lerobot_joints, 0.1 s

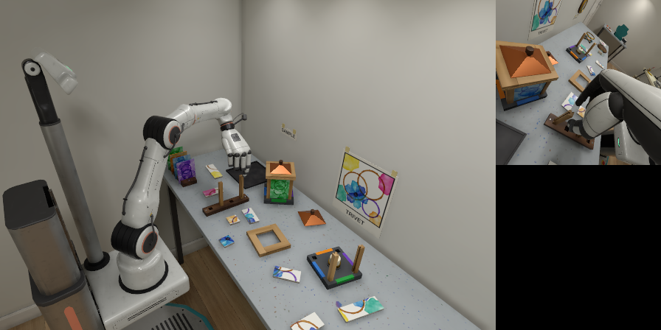R joints -29 28 75 -73 123 83, 603 159 178, 0 -1 -100, -9 -100 1, 23, tips 21 35 177, 22 97 178, 9 62 105, -14 57 94, -30 56 84. Torso joints 406. Base. Camera -94 -799 903, 53 68 -51, 80 -60 2
{"j1.pos": -28.8, "j2.pos": 27.8, "j3.pos": 74.9, "j4.pos": -73.1, "j5.pos": 122.9, "j6.pos": 82.5, "grip.pos": 17, "thumb_x.pos": 21.2, "thumb_y.pos": 35.5, "thumb_z.pos": 176.8, "index_x.pos": 21.6, "index_y.pos": 97.0, "index_z.pos": 177.7, "middle_x.pos": 8.8, "middle_y.pos": 62.0, "middle_z.pos": 105.2, "ring_x.pos": -13.8, "ring_y.pos": 56.9, "ring_z.pos": 93.7, "little_x.pos": -30.1, "little_y.pos": 55.6, "little_z.pos": 84.4, "t1.pos": 406.1, "forward.pos": 0.0, "left.pos": 0.0, "turn_left.pos": 0.0}

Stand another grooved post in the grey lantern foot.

{"j1.pos": -28.8, "j2.pos": 27.8, "j3.pos": 74.8, "j4.pos": -72.8, "j5.pos": 122.7, "j6.pos": 82.3, "grip.pos": 17, "thumb_x.pos": 21.3, "thumb_y.pos": 35.5, "thumb_z.pos": 176.8, "index_x.pos": 21.3, "index_y.pos": 97.2, "index_z.pos": 177.7, "middle_x.pos": 8.8, "middle_y.pos": 61.1, "middle_z.pos": 104.6, "ring_x.pos": -13.9, "ring_y.pos": 56.8, "ring_z.pos": 93.7, "little_x.pos": -30.5, "little_y.pos": 55.7, "little_z.pos": 84.1, "t1.pos": 406.1, "forward.pos": 0.0, "left.pos": 0.0, "turn_left.pos": 0.0}
